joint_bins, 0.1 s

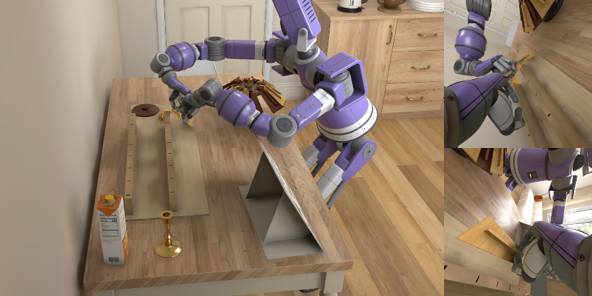R joints 119 40 -87 62 -44 90 40, 578 -153 201, 31 49 -81, -86 51 -2, 0, tips 17 36 106, 19 55 108, 7 45 63, -10 43 56. L joints 100 21 -54 85 -102 67 114, 617 -40 221, 55 -15 -82, 27 96 1, 5, tips 18 -33 107, 18 -62 108, 7 -44 75, -10 -40 66. Torso joints 364. Base. Camera 1209 1663 1147, -35 -79 -50, -91 41 1

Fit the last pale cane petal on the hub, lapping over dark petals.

128 128 125 131 128 135 119 0 128 128 128 128 128 128 128 128 128 128 128 128 128 127 128 127 128 128 127 13 128 128 128 128 128 128 128 128 128 128 128 128 128 128 128 128
